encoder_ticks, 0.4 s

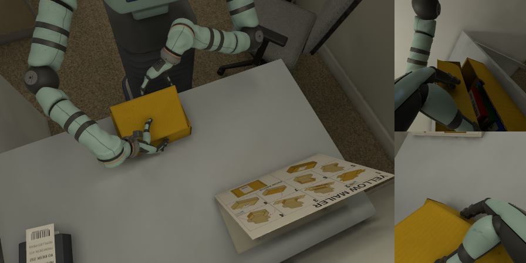R joints 56 46 -48 72 139 -92 66, 489 -129 890, -72 61 -33, 61 33 -72, 81, tips 14 -7 103, 17 89 104, 4 92 105. L joints 52 21 -55 124 59 -92 31, 362 -86 930, 35 -7 -94, -15 98 -12, 81, tips 12 10 103, 18 -88 105, 3 -90 105. Torso joints 245. Base. Camera 844 -183 1760, -33 19 -93, 36 93 6
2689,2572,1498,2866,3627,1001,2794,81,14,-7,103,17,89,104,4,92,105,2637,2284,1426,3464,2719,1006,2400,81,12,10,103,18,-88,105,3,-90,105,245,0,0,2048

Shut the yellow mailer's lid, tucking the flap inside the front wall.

2688,2573,1496,2869,3628,1000,2799,69,13,-6,103,17,88,104,1,83,107,2638,2283,1425,3461,2718,1000,2406,81,12,10,104,18,-88,104,0,-87,105,245,0,0,2048
